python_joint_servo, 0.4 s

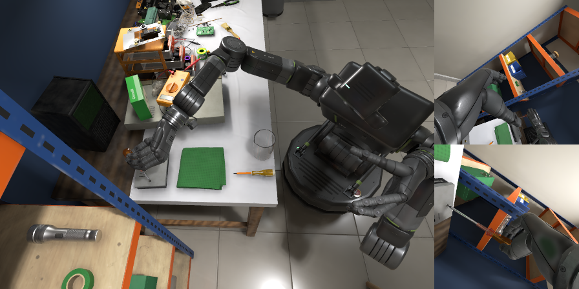R joints -28 131 74 76 73 -29 -53, 840 -339 948, 87 -46 -19, 45 89 -10, 15, tips 15 30 124, 20 60 125, 4 60 124, -13 59 121, -28 57 110. L joints 109 10 -11 136 27 -116 122, 529 98 1048, 57 -82 5, -82 -57 8, 96, tips 15 12 123, 21 -106 124, 4 -106 125, -13 -107 122, -28 -104 102. Torso joints 6. Camera 847 72 1530, -30 -42 -86, -74 67 -7
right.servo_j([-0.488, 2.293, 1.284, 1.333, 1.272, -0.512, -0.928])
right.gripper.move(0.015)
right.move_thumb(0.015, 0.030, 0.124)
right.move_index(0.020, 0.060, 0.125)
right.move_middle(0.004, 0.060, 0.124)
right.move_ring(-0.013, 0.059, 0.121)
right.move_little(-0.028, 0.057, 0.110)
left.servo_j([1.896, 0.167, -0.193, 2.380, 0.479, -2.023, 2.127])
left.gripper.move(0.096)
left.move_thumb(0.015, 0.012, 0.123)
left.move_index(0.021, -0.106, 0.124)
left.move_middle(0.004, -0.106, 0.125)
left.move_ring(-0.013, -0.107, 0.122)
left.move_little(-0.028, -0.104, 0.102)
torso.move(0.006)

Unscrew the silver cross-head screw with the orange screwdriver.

right.servo_j([-0.492, 2.499, 1.252, 1.295, 0.764, -0.941, -0.297])
right.gripper.move(0.000)
right.move_thumb(0.019, 0.073, 0.102)
right.move_index(0.019, 0.030, 0.109)
right.move_middle(0.005, 0.051, 0.121)
right.move_ring(-0.011, 0.052, 0.118)
left.servo_j([1.900, 0.166, -0.192, 2.378, 0.480, -2.025, 2.127])
